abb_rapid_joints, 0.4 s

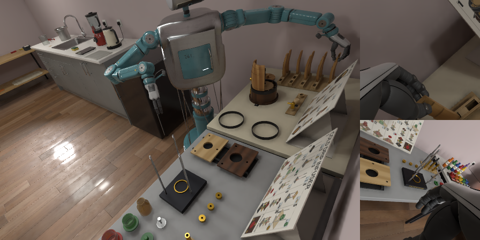R joints 32 65 -34 139 39 -83 57, 412 -271 962, 0 0 -100, 100 0 0, 59, tips 15 10 124, 24 84 125, 6 84 125. L joints 128 104 -126 67 79 -48 11, 318 774 944, -3 -3 -100, -73 -68 4, 9, tips 16 -35 125, 24 -59 125, 7 -59 125. Torso joints 324. Base. Camera 1385 -138 1575, -80 -3 -60, 11 97 -21
T_ROB_R: MoveAbsJ [32.0,64.7,-33.8,138.6,39.0,-83.0,57.3], vmax, fine, tool0;
T_ROB_R: g_MoveTo 59.5;
T_ROB_R: Set_thumb [15.1,9.7,124.4];
T_ROB_R: Set_index [23.9,84.4,125.4];
T_ROB_R: Set_middle [6.0,84.0,125.4];
T_ROB_L: MoveAbsJ [127.6,103.9,-126.0,66.6,79.2,-47.8,11.5], vmax, fine, tool0;
T_ROB_L: g_MoveTo 8.8;
T_ROB_L: Set_thumb [15.5,-35.0,124.9];
T_ROB_L: Set_index [23.9,-58.8,125.4];
T_ROB_L: Set_middle [6.7,-58.9,125.4];
Set_torso [324.2];
Set_base [0.0,0.0,0.0];

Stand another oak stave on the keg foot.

T_ROB_R: g_MoveTo 59.8;
T_ROB_R: Set_thumb [15.3,9.4,124.4];
T_ROB_R: Set_index [23.8,85.0,125.4];
T_ROB_R: Set_middle [6.0,84.2,125.4];
T_ROB_L: MoveAbsJ [127.6,103.8,-126.2,66.5,79.4,-47.7,11.4], vmax, fine, tool0;
T_ROB_L: g_MoveTo 0.0;
T_ROB_L: Set_thumb [17.4,-59.5,114.5];
T_ROB_L: Set_index [22.2,-47.2,120.9];
T_ROB_L: Set_middle [5.7,-47.2,120.0];
Set_base [0.1,0.0,0.0];
